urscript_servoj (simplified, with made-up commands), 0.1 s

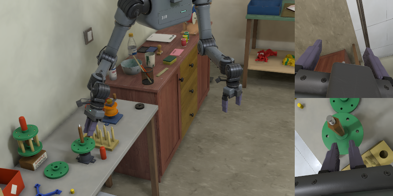R joints -26 14 48 107 -28 -77 -100, 206 -660 145, 2 -48 -88, -100 -2 -1, 24. L joints 10 -5 -23 84 -2 -95 25, 459 60 97, 0 0 -100, 0 -100 0, 94. Torso joints 547. Base. Camera 1514 -1219 1092, -71 50 -49, 60 79 -7
right: servoj([-0.4531, 0.2391, 0.8425, 1.8600, -0.4918, -1.3352, -1.7525])
right: rq_move(191)
left: servoj([0.1773, -0.0794, -0.4026, 1.4717, -0.0297, -1.6660, 0.4393])
left: rq_move(0)
set_torso([0.547])
set_base([0.000, 0.000, 0.0000])

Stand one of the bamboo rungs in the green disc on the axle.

right: servoj([-0.2496, 0.0472, 1.0681, 1.8989, -0.7033, -1.4803, -1.8834])
left: servoj([0.1783, -0.0799, -0.4022, 1.4705, -0.0297, -1.6654, 0.4392])
set_base([0.000, 0.000, 0.0003])
